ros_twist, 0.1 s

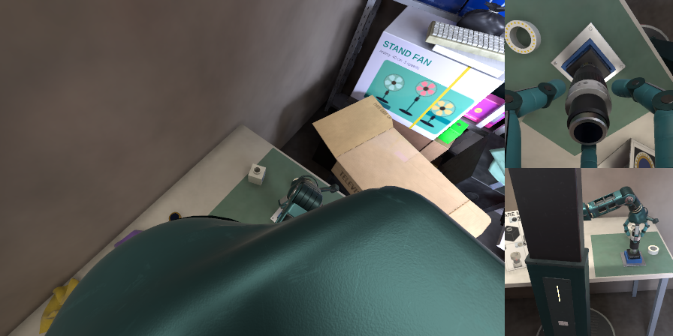R 188 -317 156, 0 0 -100, -50 87 0, 59, tips 0 -38 153, 33 19 153, -32 19 152. Base. Camera 81 -39 915, 37 -28 -89, -61 -79 0

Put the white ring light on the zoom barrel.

twist: {linear: {x: 0.000, y: 0.001, z: 0.138}, angular: {x: 0.01, y: 0.01, z: 0.24}}
gripper: {position: 0.062}
thumb: {thumb_x: 0.000, thumb_y: -0.012, thumb_z: 0.001}
index: {index_x: 0.022, index_y: 0.004, index_z: 0.001}
middle: {middle_x: -0.029, middle_y: 0.008, middle_z: 0.001}
cmd_vel: {linear: {x: 0.000, y: 0.000}, angular: {z: 0.00}}
